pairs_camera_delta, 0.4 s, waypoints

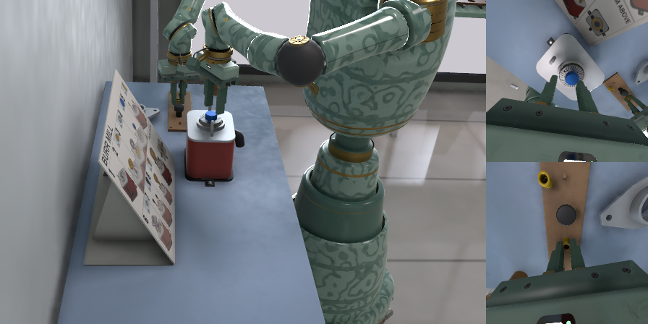R -190 -182 1865, -8 84 54, -94 12 -33, 13. L -69 -138 1543, -8 84 54, -61 -47 64, 37. Base. Camera 1677, 8 -84 -54

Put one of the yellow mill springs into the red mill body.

R: position x=+2 y=-13 z=-10 rotation rx=+0.0 ry=-0.1 rz=+0.1 grip=-13 | L: position x=+46 y=+33 z=-70 rotation rx=+0.0 ry=+0.1 rz=-0.2
